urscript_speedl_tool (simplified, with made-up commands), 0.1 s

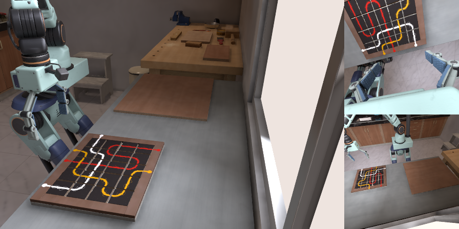R -337 397 699, 1 100 1, -19 1 -98, 138. Base. Camera 573, 1 45 89, 100 -2 0

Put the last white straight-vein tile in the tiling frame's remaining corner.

halt
